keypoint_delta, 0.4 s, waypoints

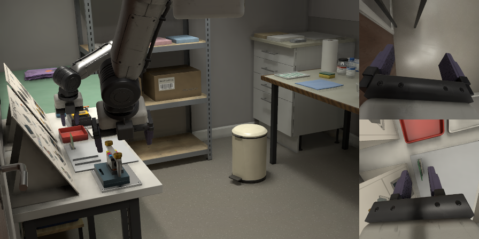R -420 489 1603, -11 95 30, 94 1 34, 36. L -131 327 924, -8 83 55, 97 -5 22, 94. Base. Camera 601, -1 30 95, 100 4 0

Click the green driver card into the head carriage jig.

R498518503498500501497500504 L500500500 B500500500
